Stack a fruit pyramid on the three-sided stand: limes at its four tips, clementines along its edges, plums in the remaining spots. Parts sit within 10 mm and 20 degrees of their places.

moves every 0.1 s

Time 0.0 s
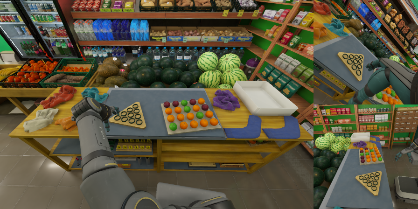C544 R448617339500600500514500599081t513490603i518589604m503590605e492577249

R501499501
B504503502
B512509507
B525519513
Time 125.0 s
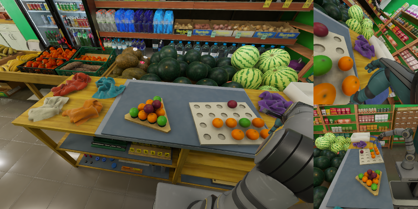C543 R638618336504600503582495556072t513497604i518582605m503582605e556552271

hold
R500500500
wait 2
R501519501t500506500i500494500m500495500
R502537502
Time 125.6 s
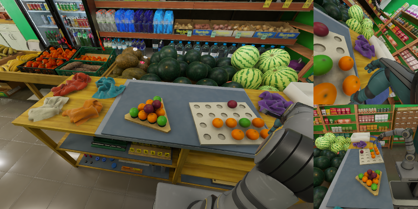C543 R638620337504600503582494556067t513500605i518578605m503579605e556552272

R502544502t500505500i500494500m500495500
R502538501t500505500i500494500m500495500
R501524500t500505500i500494500m500495500
R501513500t500505500i500494500m500495500
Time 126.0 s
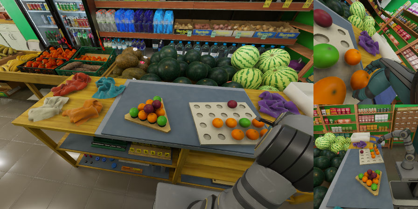C543 R638631337504600503582495556054t513505604i518571605m503573605e559554275

Rt500505500i500495500m500495500
R500503501t500499500i500499500m500495500
Rt500499500m500495500
Rm500495500
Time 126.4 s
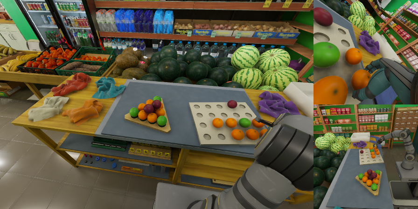C543 R638632337504600503582494556052t513505604i518570605m503569605e559554275

Rt500505500i500497500m500500499
Rt500510500i500494500m500499499
R500499500t500514499i500492499m500498499
R500492500t501512500i499493500m500496500
R499483500i499492500m500495500
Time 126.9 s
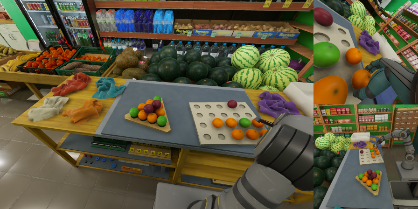C543 R638631337504600503582495556049t513508605i518569605m503569605e559554275

R493469501
R484459503i500492499
R468454507500499500500
R453455510
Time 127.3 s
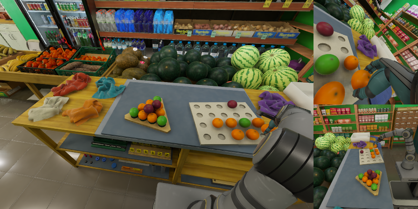C543 R633620338504600503582494557048t513507605i518568605m503568605e555552271

R440461512499498500500t500512499m501497499
R433467513499498500500
R429472513500498500500
R427476514500498500500
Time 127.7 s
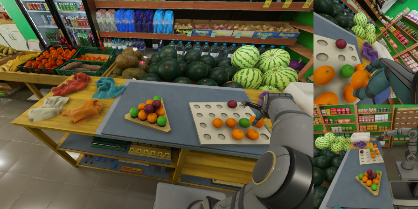C543 R613610342505600503581494559048t513507605i518568605m504568605e548549261

R426480514500497501500
R425482514
R425485515500497501500
R424487515500497500500
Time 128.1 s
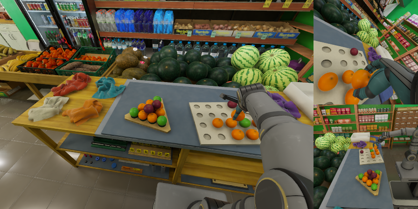C543 R593605345504600503579495560048t513507605i518568605m504568605e544548254

R424488515500497500500
R424490515500496500500
R423491515
R423493515500496501500
